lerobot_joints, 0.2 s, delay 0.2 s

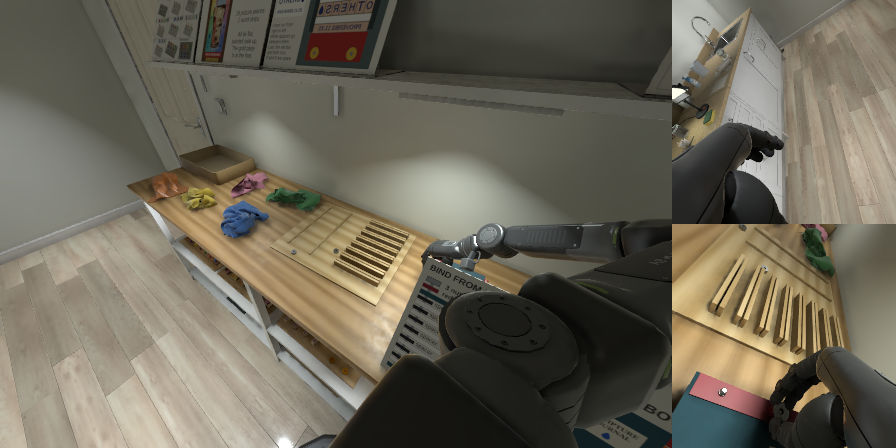R joints 69 122 -110 105 128 -18 -50, 179 -599 64, 1 0 -100, 100 -3 1, 10, tips 13 35 123, 24 59 125, 6 61 125, -10 43 56, -22 42 51. L joints 100 94 -61 141 83 -105 70, 275 380 344, 0 0 -100, -87 -50 0, 96, tips 15 12 123, 21 -106 124, 4 -106 125, -13 -107 122, -28 -104 102. Torso joints 378. Base. Head -43 39. Camera 51 -60 622, 57 -53 -62, -68 -73 0
{"right_j1.pos": 69.5, "right_j2.pos": 122.0, "right_j3.pos": -110.1, "right_j4.pos": 104.8, "right_j5.pos": 128.1, "right_j6.pos": -18.4, "right_j7.pos": -49.5, "right_grip.pos": 11, "right_thumb_x.pos": 13.4, "right_thumb_y.pos": 34.9, "right_thumb_z.pos": 123.3, "right_index_x.pos": 23.8, "right_index_y.pos": 58.8, "right_index_z.pos": 124.5, "right_middle_x.pos": 6.4, "right_middle_y.pos": 61.2, "right_middle_z.pos": 125.3, "right_ring_x.pos": -10.0, "right_ring_y.pos": 43.2, "right_ring_z.pos": 55.6, "right_little_x.pos": -21.7, "right_little_y.pos": 41.6, "right_little_z.pos": 50.6, "left_j1.pos": 99.6, "left_j2.pos": 94.1, "left_j3.pos": -61.0, "left_j4.pos": 141.1, "left_j5.pos": 83.0, "left_j6.pos": -104.9, "left_j7.pos": 70.5, "left_grip.pos": 100, "left_thumb_x.pos": 15.1, "left_thumb_y.pos": 12.0, "left_thumb_z.pos": 123.1, "left_index_x.pos": 21.1, "left_index_y.pos": -105.7, "left_index_z.pos": 124.2, "left_middle_x.pos": 4.0, "left_middle_y.pos": -106.2, "left_middle_z.pos": 125.3, "left_ring_x.pos": -12.5, "left_ring_y.pos": -106.9, "left_ring_z.pos": 121.5, "left_little_x.pos": -28.1, "left_little_y.pos": -104.4, "left_little_z.pos": 102.2, "t1.pos": 378.3, "forward.pos": 0.0, "left.pos": 0.0, "turn_left.pos": 0.0, "pan.pos": -43.2, "tilt.pos": 38.5}

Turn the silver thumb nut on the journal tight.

{"right_j1.pos": 74.4, "right_j2.pos": 121.8, "right_j3.pos": -111.2, "right_j4.pos": 101.8, "right_j5.pos": 128.7, "right_j6.pos": -25.7, "right_j7.pos": -55.5, "right_grip.pos": 12, "right_thumb_x.pos": 13.5, "right_thumb_y.pos": 33.7, "right_thumb_z.pos": 123.4, "right_index_x.pos": 23.9, "right_index_y.pos": 59.9, "right_index_z.pos": 124.7, "right_middle_x.pos": 4.4, "right_middle_y.pos": 62.5, "right_middle_z.pos": 125.3, "right_ring_x.pos": -10.2, "right_ring_y.pos": 43.5, "right_ring_z.pos": 55.4, "right_little_x.pos": -21.3, "right_little_y.pos": 41.6, "right_little_z.pos": 50.6, "left_j1.pos": 99.6, "left_j2.pos": 94.1, "left_j3.pos": -60.9, "left_j4.pos": 141.2, "left_j5.pos": 83.1, "left_j6.pos": -105.0, "left_j7.pos": 70.5, "left_grip.pos": 100, "left_thumb_x.pos": 15.1, "left_thumb_y.pos": 12.0, "left_thumb_z.pos": 123.1, "left_index_x.pos": 21.1, "left_index_y.pos": -105.6, "left_index_z.pos": 124.2, "left_middle_x.pos": 4.0, "left_middle_y.pos": -106.2, "left_middle_z.pos": 125.3, "left_ring_x.pos": -12.5, "left_ring_y.pos": -106.9, "left_ring_z.pos": 121.5, "left_little_x.pos": -28.1, "left_little_y.pos": -104.4, "left_little_z.pos": 102.2, "t1.pos": 378.3, "forward.pos": -0.1, "left.pos": 0.0, "turn_left.pos": 0.0, "pan.pos": -43.0, "tilt.pos": 38.5}
